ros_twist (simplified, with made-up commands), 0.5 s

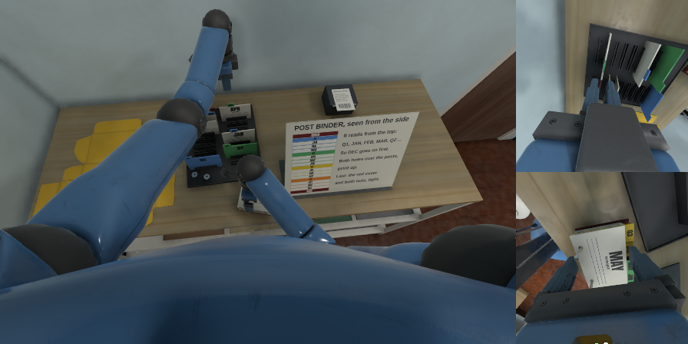R 353 20 63, 0 0 -100, 99 -16 0, 94. L 721 112 215, 5 1 -100, -99 -14 -5, 16. Base. Head 0 66. Camera 89 0 855, 41 0 -91, 0 -100 0

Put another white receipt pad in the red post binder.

right_twist: {linear: {x: 0.024, y: -0.004, z: 0.119}, angular: {x: 0.28, y: -0.19, z: 0.91}}
right_gripper: {position: 0.094}
left_twist: {linear: {x: 0.000, y: 0.000, z: 0.000}, angular: {x: 0.00, y: 0.00, z: 0.00}}
left_gripper: {position: 0.016}
cmd_vel: {linear: {x: 0.000, y: 0.000}, angular: {z: 0.000}}
head: {pan: 0.00, tilt: 0.00}
